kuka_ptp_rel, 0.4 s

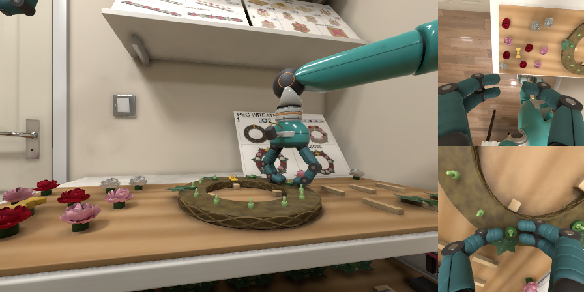R joints 114 73 -82 97 101 -85 18, 540 -238 890, -1 1 -100, 85 52 0, 22, tips 0 -21 129, 12 18 130, -12 19 131. L joints 163 77 -106 81 -55 110 -53, 480 284 1179, 0 0 -100, 0 -100 0, 32, tips 0 25 130, 12 -24 131, -12 -24 131. Torso joints 383. Base. Head -9 0. Camera 184 -15 980, 99 -16 0, -16 -99 0

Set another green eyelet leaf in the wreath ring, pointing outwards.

R: PTP_REL {A1 0.14, A2 0.04, A3 0.08, A4 -0.01, A5 0.10, A6 -0.18, A7 0.00}
R: GRIP(22.7)
R: SET_index({index_x 0.0, index_y 1.0, index_z -0.3})
L: GRIP(32.5)
